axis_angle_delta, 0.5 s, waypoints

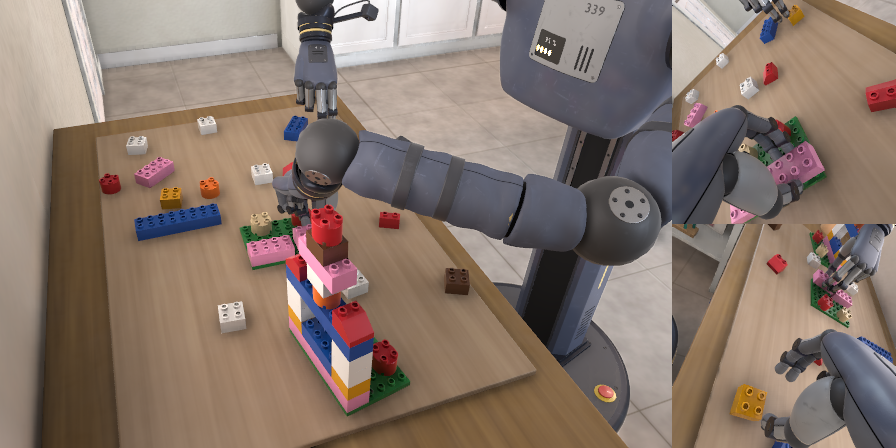R 330 -333 59, 0 0 -100, 53 85 0, 44, tips 15 17 124, 24 76 125, 6 76 126, -10 40 66, -22 39 59. L 530 -73 47, 0 0 -100, 31 95 0, 25, tips 16 -28 124, 24 -68 125, 6 -68 125, -10 -43 56, -22 -42 51. Base. Camera 902 474 576, -47 -63 -62, -81 59 1

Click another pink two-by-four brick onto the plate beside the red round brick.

right position: -2.0 -0.3 0.0; rotation: 0.03 0.03 1.00 10.1; gripper: 4.4; thumb: -0.1 0.0 0.0; index: 0.1 0.0 0.0; middle: 0.0 0.0 0.0; ring: 0.0 0.0 -0.1; little: 0.0 0.0 0.0
left position: 0.0 0.0 0.0; gripper: 1.0; thumb: 0.4 -3.5 -1.5; index: -0.3 1.9 -0.6; middle: -0.1 1.9 -0.8; ring: 0.0 0.0 0.0; little: 0.0 0.0 0.0
base: 0.0 0.0 0.0
